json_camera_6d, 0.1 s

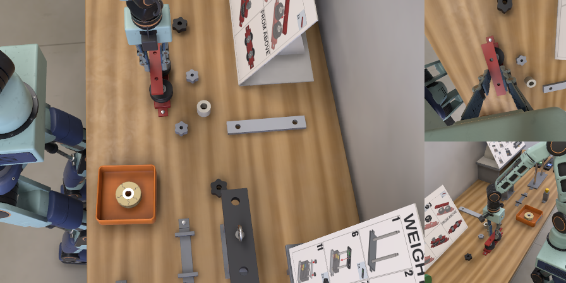R -136 -189 1268, -1 39 92, 100 -8 4, 27. Base. Camera 1183, 1 -39 -92
{"arm": {"position": [-0.136, -0.189, 1.268], "rotation": [-0.093, -0.919, 0.383, 0.996, -0.083, 0.042], "gripper": 0.027}, "base": [0.000, 0.000, 0.000]}

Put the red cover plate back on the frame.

{"arm": {"position": [-0.130, -0.182, 1.273], "rotation": [-0.093, -0.917, 0.388, 0.996, -0.086, 0.036], "gripper": 0.000}, "base": [0.000, 0.000, 0.000]}
